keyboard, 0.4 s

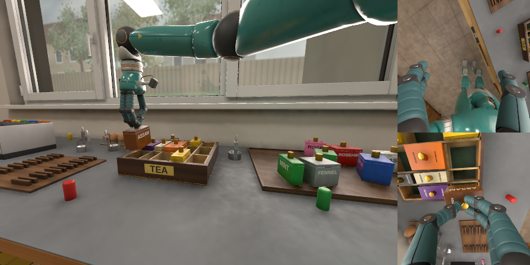R -200 42 473, 0 100 3, -24 3 -97, 3, tips 0 -11 145, 12 8 146, -12 9 147. L -378 -211 71, 0 100 0, 69 0 72, 126, tips 0 75 145, 12 -74 147, -12 -74 147. Base. Head -46 9. Camera 205, 0 16 99, 100 0 0

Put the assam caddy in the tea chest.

R> f21 s1 x3
